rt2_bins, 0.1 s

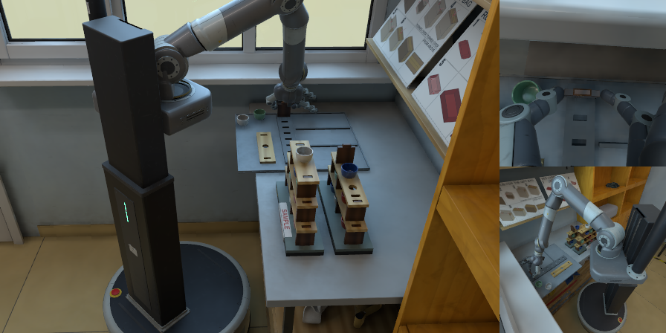R 634 13 73, 39 43 -81, 74 -68 0, 58, tips 0 -42 176, 30 124 157, 0 39 178, -30 125 157. Base. Camera -738 -1117 1015, 59 57 -58, 70 -71 1

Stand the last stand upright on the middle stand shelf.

0 128 128 128 128 128 128 173 128 128 128 128 128 128 128 128 128 128 128 128 128 128 128
